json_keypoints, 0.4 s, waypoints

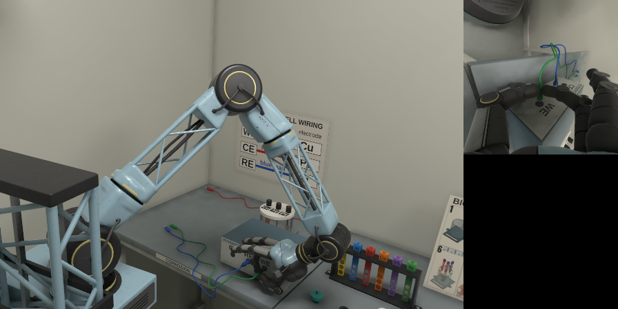R 471 -270 853, 11 75 -65, 12 64 76, 3, tips 0 -14 157, 30 95 176, 0 12 160, -30 95 176. Base. Camera -601 -666 1597, 86 40 -31, 44 -90 5
{"arm": {"points": [458.0, -359.9, 930.8, 469.3, -277.0, 844.1, 472.0, -262.5, 861.2], "thumb": [0.0, -14.1, 157.4], "index": [30.3, 95.2, 175.9], "middle": [0.0, 11.8, 159.6], "ring": [-30.3, 95.2, 175.9]}, "base": [0.0, 0.0, 0.000]}

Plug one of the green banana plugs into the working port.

{"arm": {"points": [464.3, -361.4, 930.7, 475.7, -277.7, 844.9, 478.1, -264.9, 860.1], "thumb": [0.0, 2.7, 146.3], "index": [30.3, 94.9, 176.1], "middle": [0.0, -16.8, 137.5], "ring": [-30.3, 94.9, 176.0]}, "base": [0.2, 0.0, 0.000]}
